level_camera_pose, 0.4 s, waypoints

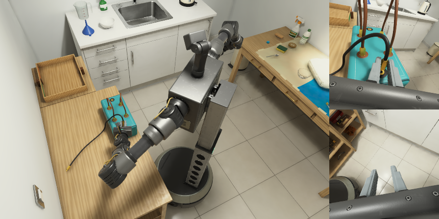R 455 1309 1654, -61 77 21, 32 0 95, 30. L -219 1262 880, -10 34 94, 99 0 11, 15. Base. Camera 1428, 3 78 62, 100 -4 0
R614827664439577521532500595030 L445815470490534594599500511015 B500500500

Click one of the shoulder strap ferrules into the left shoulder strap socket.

L445818470490534594599500511000
